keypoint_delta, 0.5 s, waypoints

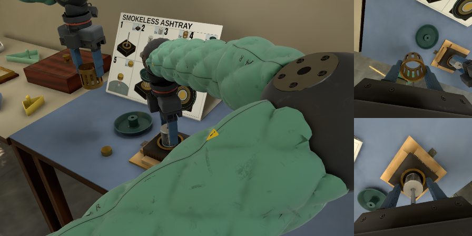R -53 487 675, 1 100 0, 31 0 -95, 68. L -259 346 780, 0 100 0, 90 0 -43, 56. Base. Camera 570, -4 55 83, 100 7 0

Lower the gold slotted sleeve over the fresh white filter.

R501429499 L500493499492499504510499495 B500500500
